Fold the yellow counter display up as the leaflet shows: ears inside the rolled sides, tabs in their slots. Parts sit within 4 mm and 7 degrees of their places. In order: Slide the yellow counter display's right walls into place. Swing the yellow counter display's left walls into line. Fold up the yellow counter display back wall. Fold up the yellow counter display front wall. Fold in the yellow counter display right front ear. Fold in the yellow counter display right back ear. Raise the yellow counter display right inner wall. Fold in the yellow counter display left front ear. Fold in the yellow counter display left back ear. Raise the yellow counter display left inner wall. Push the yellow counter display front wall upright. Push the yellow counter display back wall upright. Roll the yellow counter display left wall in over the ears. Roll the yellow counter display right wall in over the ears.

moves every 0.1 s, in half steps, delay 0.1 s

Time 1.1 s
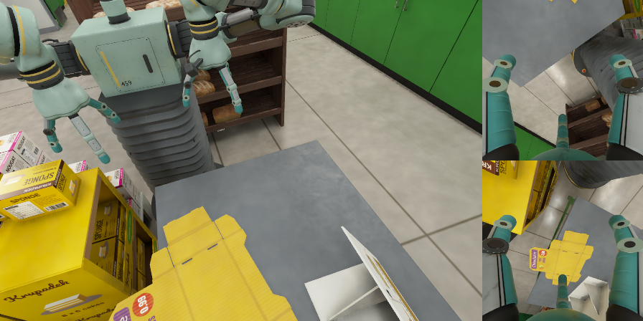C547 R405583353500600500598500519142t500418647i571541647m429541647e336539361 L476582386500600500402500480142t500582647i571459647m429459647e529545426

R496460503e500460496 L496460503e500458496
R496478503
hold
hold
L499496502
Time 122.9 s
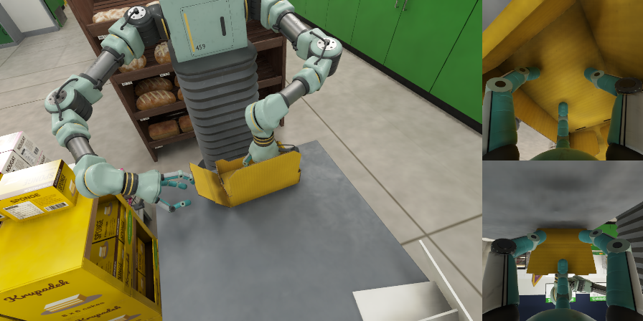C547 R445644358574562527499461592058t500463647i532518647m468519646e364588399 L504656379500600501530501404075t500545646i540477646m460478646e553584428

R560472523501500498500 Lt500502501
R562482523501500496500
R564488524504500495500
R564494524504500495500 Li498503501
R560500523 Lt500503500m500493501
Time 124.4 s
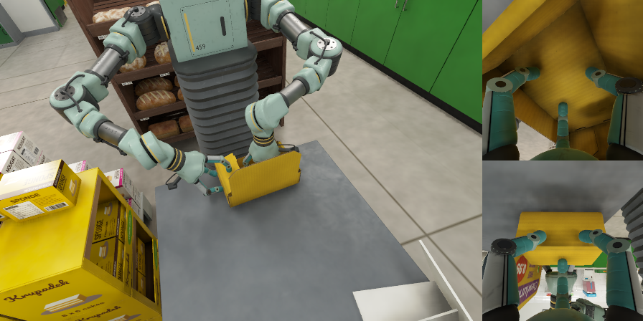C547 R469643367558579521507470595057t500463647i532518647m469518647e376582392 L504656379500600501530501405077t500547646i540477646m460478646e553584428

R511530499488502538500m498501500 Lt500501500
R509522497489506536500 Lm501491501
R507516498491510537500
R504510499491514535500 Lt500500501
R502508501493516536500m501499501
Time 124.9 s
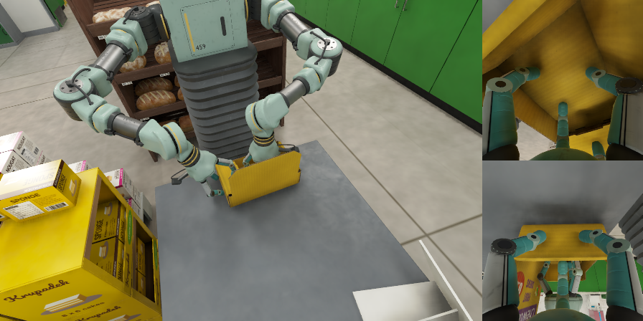C547 R470648367538591514516479596060t500463647i532518647m466520646e385576388 L504656379500600501530501405077t500547647i540477646m460478646e553584428

R502508501494518534500m502498501e553464485 Lm501490501
R502508501496518534500
R501510498498518533500m503497500 Lt500499500
R499510498500520534500m503496500 Li497505501
R499512498503522532500 Lt500499499
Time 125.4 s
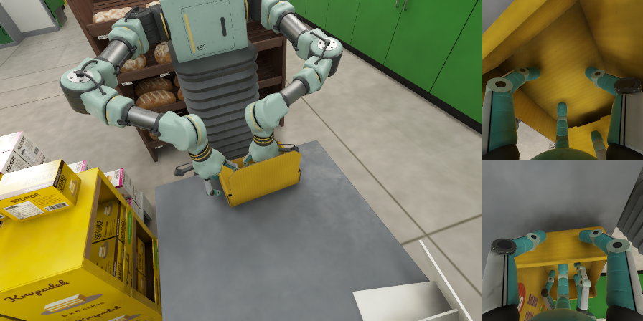C547 R470649367519598508530487594059t500463647i532518647m467521647e395570385 L504656379500600500530500405077t500547647i540476646m461476646e553585428

R497512497503522530500
R497512497505524531500m502496500 Lm500494502
R496512499504522528500 Lm500494502
R498508499504516522500m501496499 Li498505502
hold
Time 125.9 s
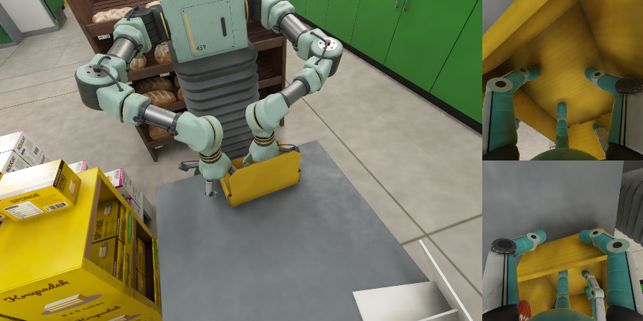C547 R469652366501600509546492588058t500463647i532518647m469519647e406568384 L504656379499600501530501405076t500546646i540477646m460476647e553585428

Lm500494502
hold
Rm500497500 Lm500495501
hold
R498500499499502502500
R498502501497512503500m500497500 L502530507
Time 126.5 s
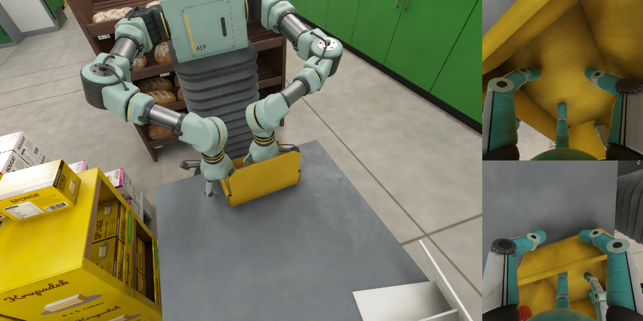C547 R469652366497600509548493587057t500463647i532518647m469518646e409567384 L504656380500600501530501405076t500546646i540477647m460476647e553585428

R494504505494522506500 Lm500495501
R492504506491530508500m499497500 Li499505501
R489504507491532508500
R488504505494532506500 Li499504501m500496501
R488504505498532506500
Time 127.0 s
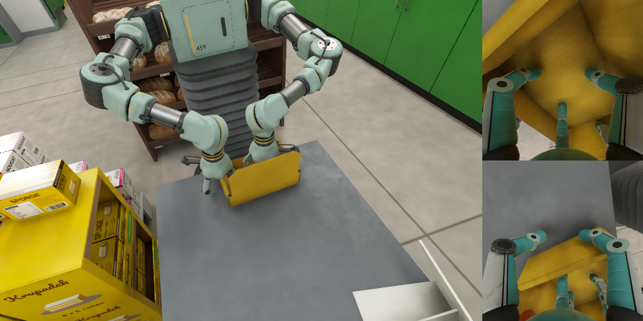C547 R468652367495600506561499579059t500463647i533517647m467520647e409567384 L504656380500600502530502405076t500546646i540477647m460476647e553585428

R488504505501532504500i499503500
R488506507501532502500m502493500
R486504506499534502500m504490500 Lt500500501
R483502507496536499500i500507500m505488500
R486496506496534501500m507486499
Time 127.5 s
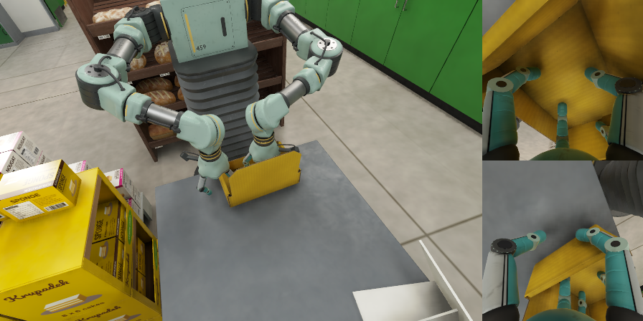C547 R466652368496600506575499566062t500463647i531512646m464529647e406567384 L504656380500600501530501405076t500546646i540477646m460476646e553585428

R486492506497530501500i502509500m509483498
R491488503499524504500i503510501m510479498 L505530506i499504501
R493484502499518504500i503511501m510477497 Lt500501500m499498502
R498484501i503512500m510476496
Ri502512500m509479495 Li499504501
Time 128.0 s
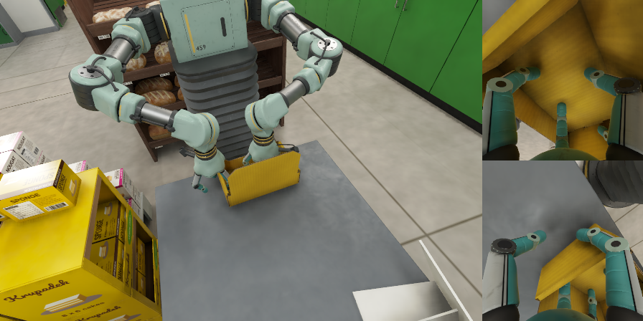C547 R463651368497600506583499555060t500463647i532514647m467525648e402567384 L504656380500600501529501404076t500545647i540477646m461475646e553585428

R504492499499502502500i502513500 Lm499500501
R505498497500498500500i501513500m509478494 Lt500502500
R507504498500494500500i500514500m509477494
R507508498499492502500m509477493 Lm499501501
R507508498503494505500i499514500m508476493 Lm499501502
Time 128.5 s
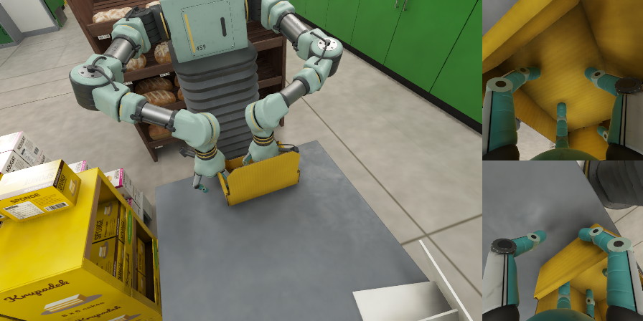C547 R464652368497600506581499558060t500463647i534516646m468523647e403567384 L504656380500600501529501404077t500546646i540477646m460475646e553585428

R505510497504498507500i498514500m507476493
R503510497508500509500i497514500 Lt500501501i499503502m499502502
R503510497507502511500i495514500m506478494
R503510497507502511500 Li500502502
R503510497505504510500i493514500m505479495 Lm499502501
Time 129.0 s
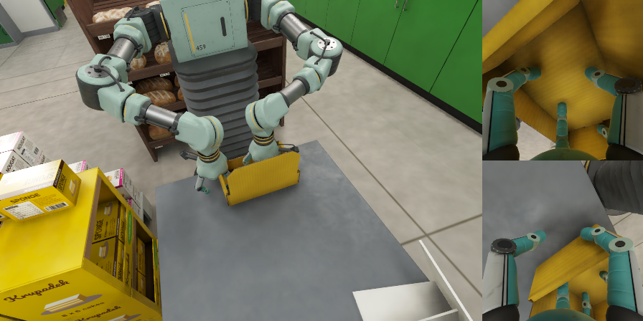C547 R465652368494599510577498563059t500463647i537518647m470518645e406568384 L504656380499600501529501404076t500546647i540478647m460476647e553585428

Ri492514499
Ri490514499m504480496 Lm499503501
Ri489513499m504480497 Li500501501
Ri488513499
Ri487513498m503481497
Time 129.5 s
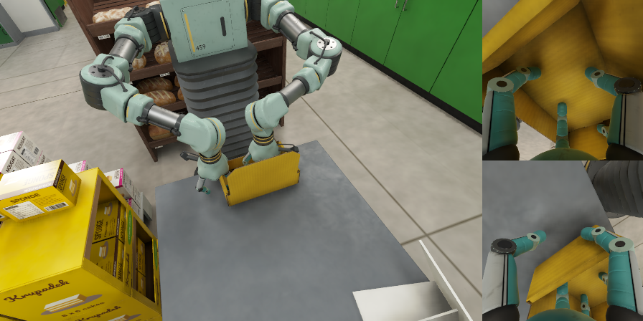C547 R465653368493599512576498565059t500463647i537518647m469517645e408568384 L504656380500600501529501404076t500546647i540478647m460476647e553585428

Rm503481497
R501508496500506506500t500497500i490515498m500483498 Lm499504501
R499506502495500503500i490516498 Li500500501
R498504506492490500500t500497500m499484499 Lt500500499
R501502504490480497500m499485499
R506500502490472497500 Li501500502m499505501
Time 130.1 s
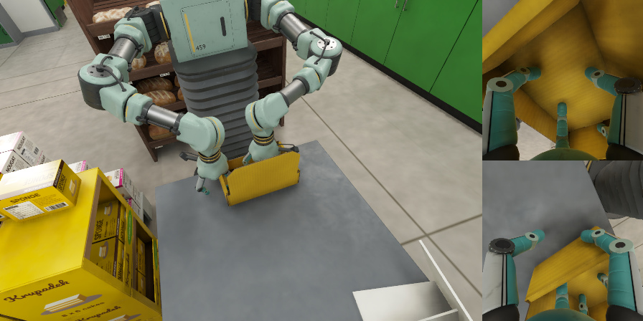C547 R464653369494599510573498568061t500460647i533521646m467516646e407568384 L504656380499600501528501404076t500546647i540478646m460476647e553585428

R509498497492466498500i495512499m500488498
R512492493492464498500i496512499m499489498
R515476492494464498500i498510500m499491498 Lt500500501m499506501
R515454492496466499500i499507500m500495498
R512426495497476497500i499504500m501499499 Li501499502
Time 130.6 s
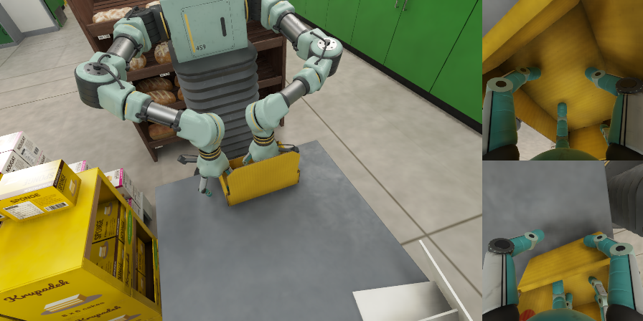C547 R465652368495600504556500583064t500460647i529530646m463507646e407566384 L504656380499600501528501404076t500546646i540478646m460476646e553585428

R509408499497488495500i499501500m501503500
R504418501498508493500i499499499m500510501 Lm499507501
R499440502499526491500i499498499m499511501 Li502499502
R495466503499540491500i501495500m500511501
R496482501500546492500i503493501m501507501
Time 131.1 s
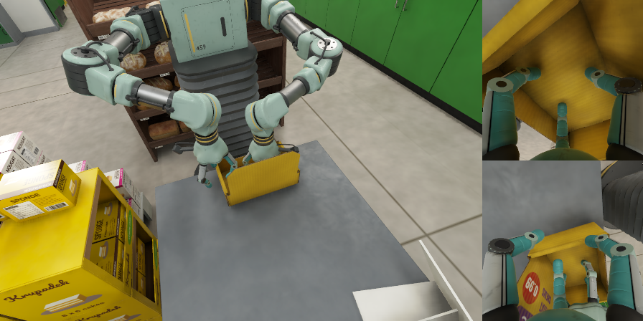C547 R467638367498600501552500586064t500460647i530531646m464513646e404557384 L504656380500600501528501404076t500546647i539477646m460476646e553585428

R496492501502548494500i504492501 Lm500507501
R496496501502548494500i503494500 Lm500508501
R498500501504548495500i502496500m500501500
R498502501504548495500
R496504499504548495500 Li503498502
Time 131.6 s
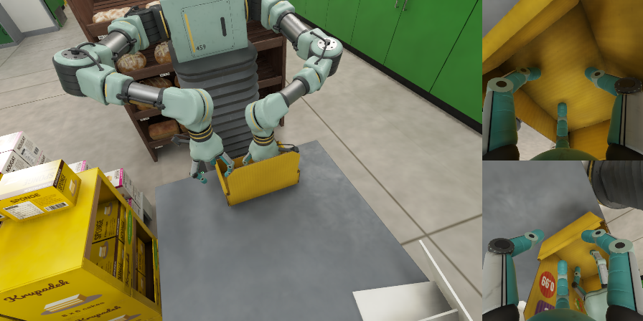C547 R466635367503600501575497566064t500460647i534521647m465520647e399558384 L504656380500600501528501404076t500546647i539478646m460476646e553585428

R496506499504548495500 Lm500509501
R498512499504546495500
R498518501505542497500
R500522500503530497500
R502522501502518499500
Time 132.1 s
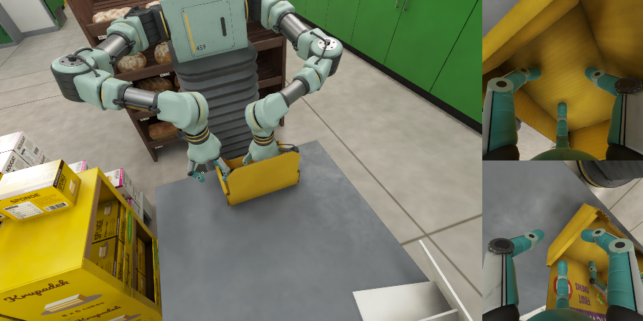C547 R465637367507600503592492539064t500460647i535520647m465520647e396562385 L504656380500600501528501404076t500546647i539478646m460476647e553585428

R502520501 Li504498502
R504518501 Lt500499500i504497502m500510501
R504520501
R502524501
R502530501
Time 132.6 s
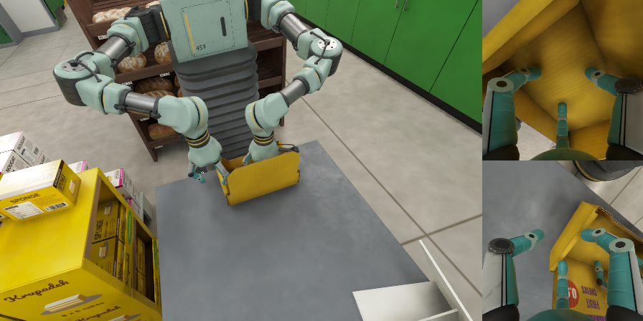C547 R466640367509600503595491531064t500460647i535520646m465520646e395564385 L504656380499600501528501404076t500546647i539478646m460476647e553585428

R502532501e511512499 Lm501510501
R500532500
R499532502i498502502m499502502 Li505496502
Ri498503502m498502502 Li505495502
Ri497503502m498502503 Lm501510500
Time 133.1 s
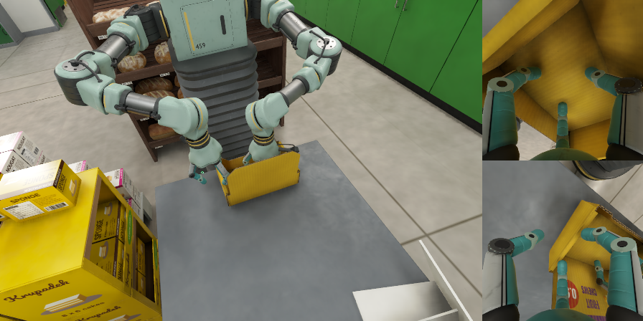C547 R466640367510599503594490531064t500460647i537518645m466519645e396565385 L504656380499600501528501404076t500546647i539478647m460477647e553584428

Ri497504503m498503503
hold
Ri496505503m497503503 Li505494502
Rm497504503
R499532502t500496500i499507503m493506503 Lm500509500
R498526501i500508502m492507502 L506526502
R498522501t500497500 L506522502499496498500i505493502m500508500
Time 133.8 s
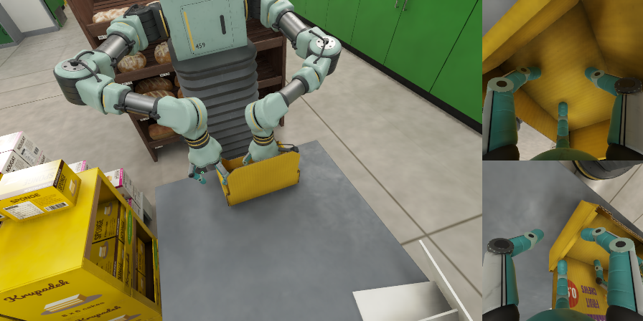C547 R466640367510599503594489531065t500458647i536519646m466519646e395564385 L504656380500600501528501404075t500546647i540478647m460478647e553584428

R498516501i501508502m491507502 L506518502t500499500
R499508502t500499500i503508502m489507502 L505514504498494499500t500499500
R499502502i503508502m488506502 L505510504498494499500m500506500
R499494502i504507502m487506502 L505504506i505494501
R499488502i504506501m489504501 L504498507498494499500t500501500m500504501
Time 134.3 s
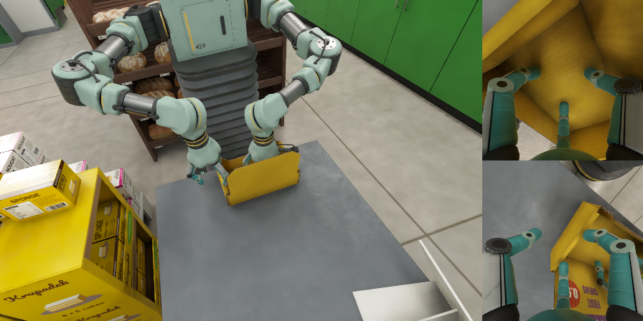C547 R465640367509600503594490531074t500456647i537524647m460525648e395564385 L504656380500600501530501405074t500545647i540477647m460481646e553584428

R496480505t500499500i504505501m501498499 L503490511t500504500i508492500m497501501
R487462507497496501500i501497499m505496499 L500482519t500506500i509492500m496499501
R473448513496492499500t500501500i500495498m498500499 L497472524t500504500i505497499m496499500
R451432525495482496500t500506499i492491497m504498499 L495454524i498503499m499495500
R431420541492472493500t500501500i499497499m502499499 L495438522497500501500i496505499m500494499
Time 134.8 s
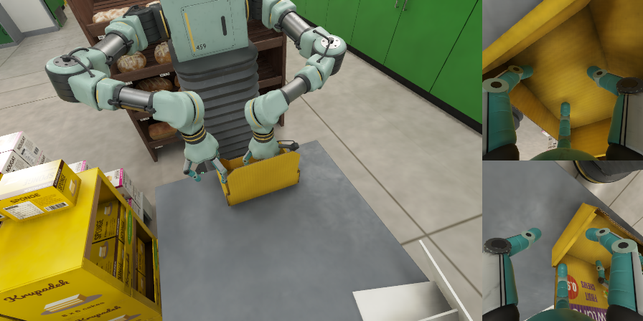C547 R463635367508600503594491534078t500456647i539524647m456525647e393560385 L504653382500600501532501405087t500550647i548470647m456481647e555583429

R418416556490462491500t500497500i502500500m504498499 L499412523497496503500i496505500
R412416567489458488500m502499500 L504388526496492505500t500499500m501498500
R413422574488454490500 L517370532493486508500t500497500i498502500m504501500
R414428574488454490500 L532366539492480512500t500493499i493504499m509505499
R424436571488456492500 L558376543487472515500t500498500i497501500m503501500e587456558
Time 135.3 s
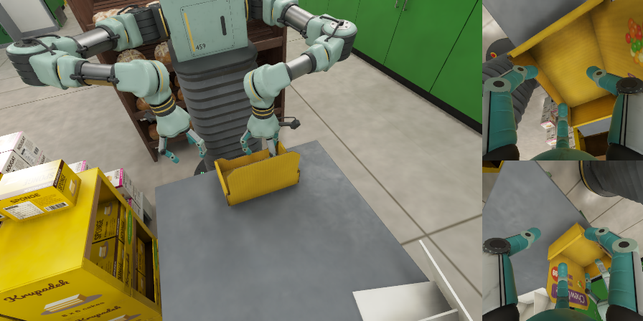C547 R447620378515599498582489557076t500454646i540523647m460523647e372552392 L505635386498600497536499407081t500548647i543475647m459476647e561573431

R435446562490462493500e416478556 L582392546485464514500t500494499i491505499m507504499e595472578
R451460550491470495500 L605414547481460513500t500501500i501500500m497498500
R466470536495480496500 L620432545481458509500t500500501i500500501m498499500
R480482523496488499500 L627452537479456506500t500502501i502499501
L629468523478456504500t500499500i499500500m501500500
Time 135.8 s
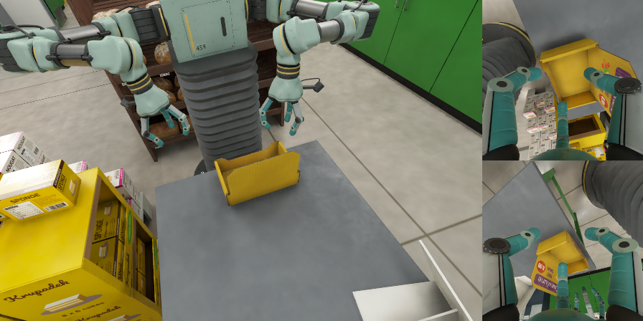C547 R436611388520598496567490574076t500454646i540523647m460523647e356548402 L522616394491598484558492419073t500545647i539478647m462478646e579567445

L621482495477456501500t500495499i494504499m506503499
L613494466473458498500t500497500i497502500m503501501
L600504434472458496500t500495499i494503499m505503499
L590512413471460493500t500490498i488507497m511507497
L579516394469462493500t500498500i498501500m502502500
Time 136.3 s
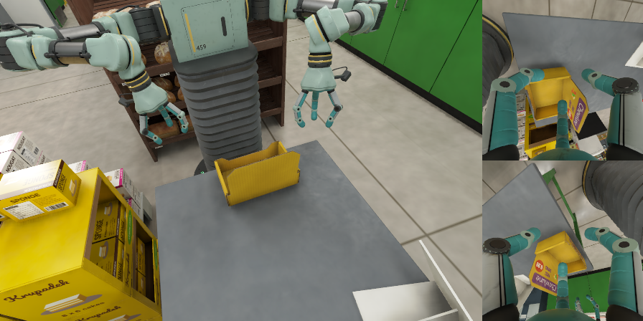C547 R435610389520598495565490575076t500454646i540523647m460523647e354547403 L544614389498594467578481441063t500540646i534481646m466480646e591568461

L571520386469464493500t500495500i494504499m506504499
L562524379468466494500t500502502i504497502m496498502
L557524377468468494500t500501501i502499501m498499501
L547524387470474495500t500501500i503498501
L539522401475478494500t500499500
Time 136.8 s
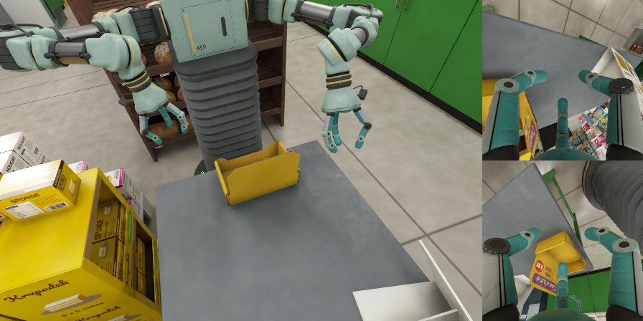C547 R435610389520598495565490575076t500454646i540523647m460523647e354547403 L558618366511586450588468466056t500537647i531482646m469482646e588574457

L527516425480484496500t500499500
L519510445484488497500
L510504468
hold
hold
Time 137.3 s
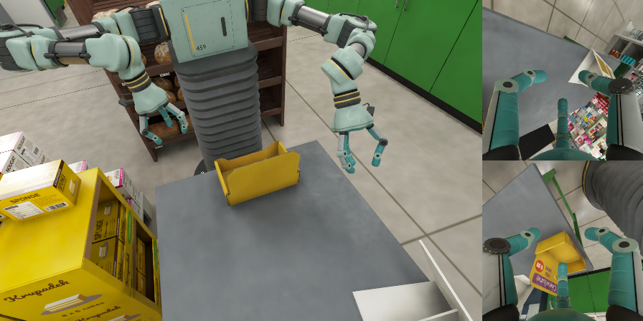C547 R435610389520598495565490575076t500454646i540523647m460523647e354547403 L563621353518579442590463478056t500536647i531482646m469482646e582580451

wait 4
R499498504 L499496504
R497496503
hold
hold
hold
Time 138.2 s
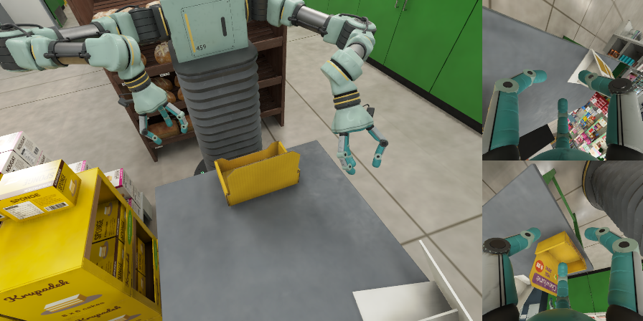C547 R435610389520598495566490575076t500454646i540523647m460523647e354547404 L563621352519579442590463479056t500536647i531482646m469482646e582580451

hold
B506500500
B517500500
B529500500
L502506492 B539500500
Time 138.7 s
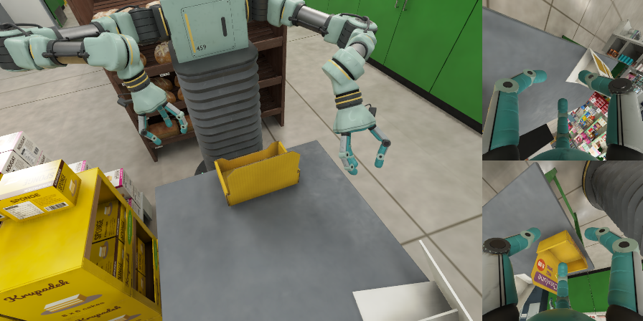C547 R436609386520598495566491575076t500454646i540523647m460523647e355547401 L564620349519579441590463479056t500536647i531482646m469482646e583580448

B544500500
B545500500
R500496508 B542500500
B536500501
B525500501
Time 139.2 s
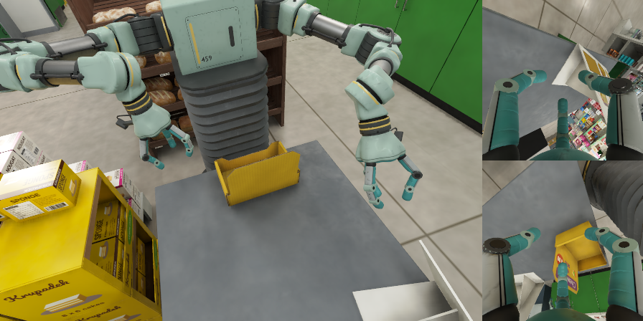C547 R443610363520598496565490575076t500454646i540523647m460523647e361547380 L571622326518579442590463479056t500536647i531482646m469482646e589580427

B513500500
hold
hold
hold
hold
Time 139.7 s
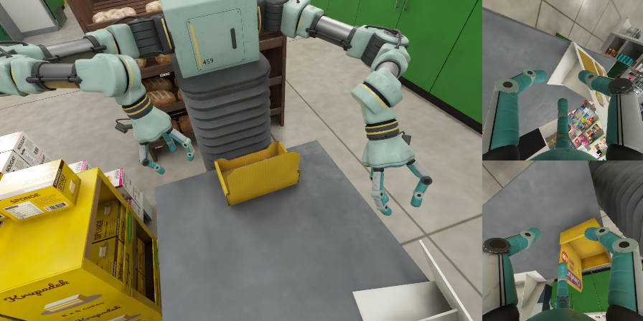C547 R444610360520598495565490575076t500454646i540523647m460523647e363547374 L573620323519579441590463479056t500536647i531482646m469482646e592580421

hold
hold
hold
hold
L502500488489496495500e492504491
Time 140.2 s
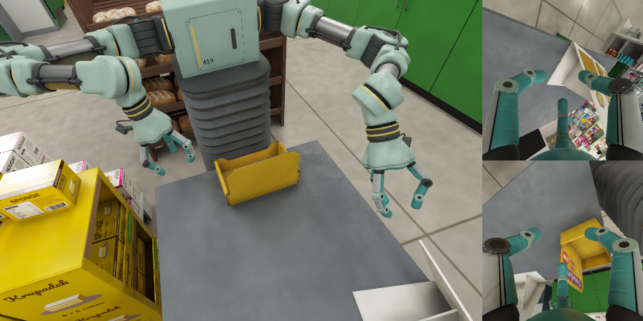C547 R444610359520598496565490575076t500454646i540523647m460523647e363547373 L573621322519579442590463479056t500536647i531482646m469482646e591580421

L504508468480492490500e486506485
L503516449473490487500e478506476
L504518440469490486500e476488470
L505520430471490487500e465472456
L506524412472492489500e447476440
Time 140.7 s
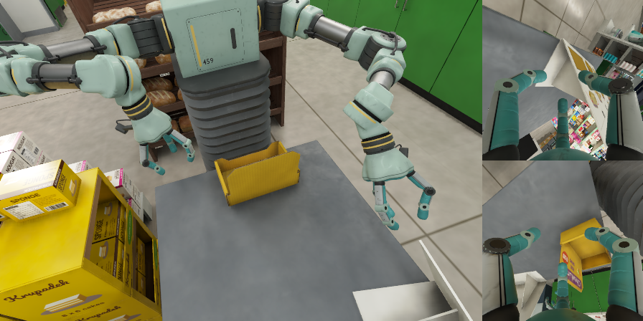C547 R444610359520598495565490575076t500454646i540523647m460523647e363547374 L574623314527569433589455489056t500536647i531482646m469482646e589580419

L511524397480494492500e426488427
L512520386487496494500e406502419
L512512393
L508502413
L506498439t500495500i496502500m504502500
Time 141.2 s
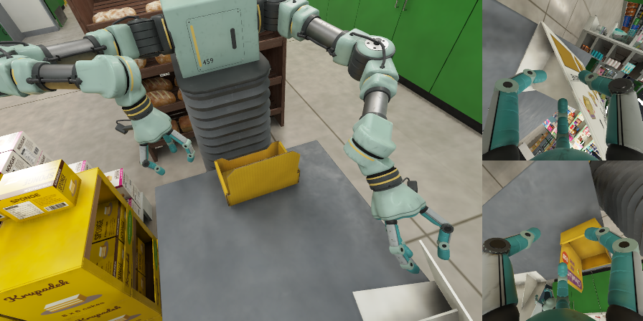C547 R444610359520598495565490575076t500454646i540523647m460523647e363547374 L576628294533560427586450497056t500536647i531482646m469482646e576577406

L506494468
L508494488t500495500i496502500
Lt500497500i496502500m504502500
Lt500497499i496503499m504502499
Lt500499500i499501500m501501500
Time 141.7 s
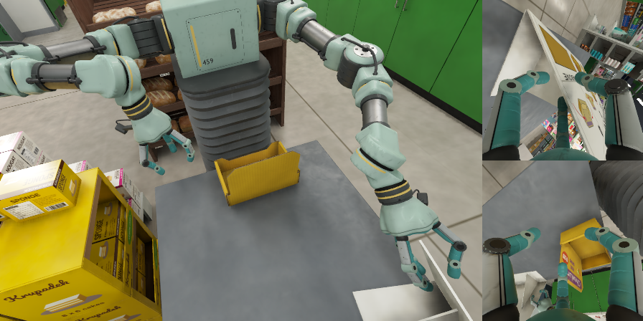C547 R444610359520598495565490575076t500454646i540523647m460523647e363547374 L577627288533560427586450497045t500530646i526484646m473485646e568578400

Lt500496500i497502500m503502500
Li497502501
R501498503 Lt500496500m503502500
Lt500496500i496502500m503502500
Lt500496501i495503500m503502501
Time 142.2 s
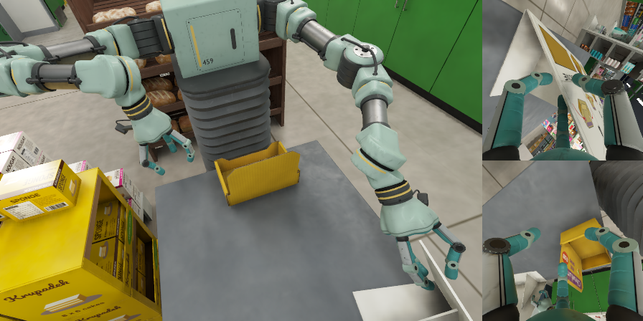C547 R444610359520598495565490575076t500454646i540523647m460523647e363547374 L577627287533560427586450497036t500525646i522487647m477487646e568579400

Lt500496501i495503500m503502501
Lt500495500i496503500m504502500
Lt500494500i495503500m505502500
Lt500494500i495503500m505502500
Lt500494500i495502500m505502500
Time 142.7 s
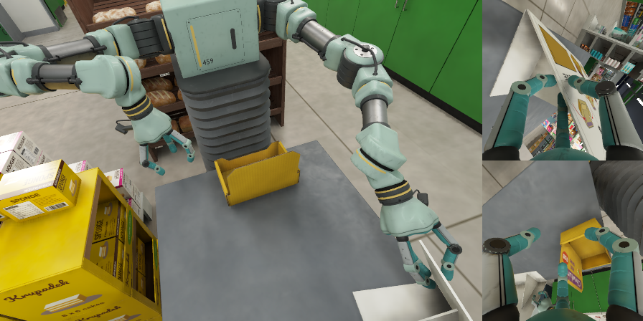C547 R444610359520598495565490575076t500454646i540523647m460523647e363547374 L577627288533560427586450497021t500517647i516491647m482490647e568579400

Lt500494500i495503500m505503500
Lt500494500i495503500m505503500
Lt500499500i495503500m505503500
Lt500500499i495503500m505503500
Li494503499m505503500
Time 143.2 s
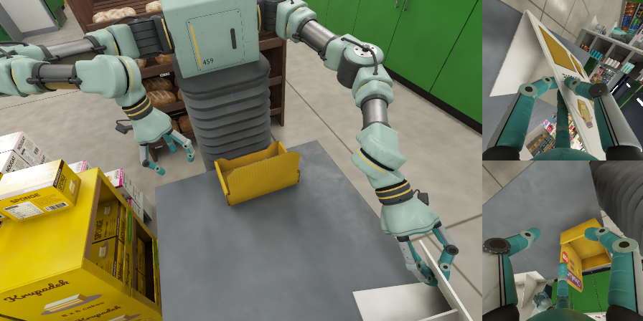C547 R444610359520598495565490575076t500454646i540523647m460523647e363547374 L577627288533560427586450498008t500512648i509494647m489493647e568578400

Li495503499m505503499
Li496503499m505503499
Lt500493497i492505495m507504495
Lt500487493i485509489m514508490
Lt500483491i480512485m518510486
Lt500485492
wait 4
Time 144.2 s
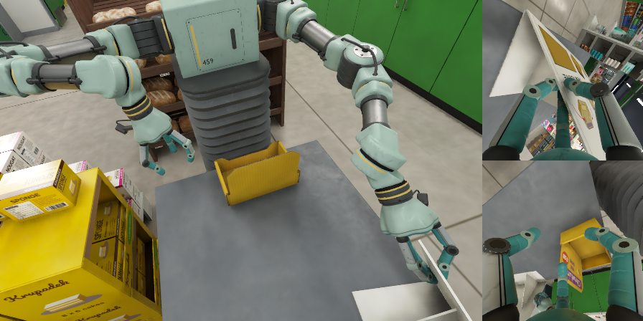C547 R444610359520598495565490575076t500454646i540523647m460523647e363547374 L577628287533560427586450498000t500511646i505497647m494497646e568579400

L500494506
hold
hold
L500494506
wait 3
L498494506
L493492508
L486490510498498499500
